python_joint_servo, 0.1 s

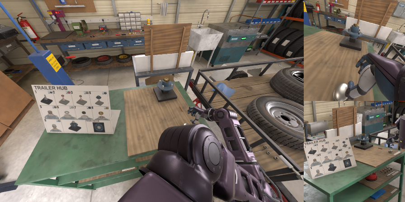R joints -51 8 79 117 78 -65 4, 93 -484 946, 37 27 -89, 59 -81 0, 27, tips 13 12 91, 13 67 91, 5 37 62, -8 34 55, -18 33 50. Torso joints 744. Base. Head -57 47. Camera 91 -69 1465, 38 -57 -73, -84 -55 0
arm.servo_j([-0.887, 0.132, 1.377, 2.037, 1.355, -1.140, 0.076])
arm.gripper.move(0.027)
arm.move_thumb(0.013, 0.012, 0.091)
arm.move_index(0.013, 0.067, 0.091)
arm.move_middle(0.005, 0.037, 0.062)
arm.move_ring(-0.008, 0.034, 0.055)
arm.move_little(-0.018, 0.033, 0.050)
torso.move(0.744)
base.move(0.000, 0.000, 0.000)
head.move(-0.992, 0.817)

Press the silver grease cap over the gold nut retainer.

arm.servo_j([-0.903, 0.047, 1.377, 2.029, 1.399, -1.128, -0.026])
arm.gripper.move(0.028)
arm.move_ring(-0.008, 0.034, 0.054)
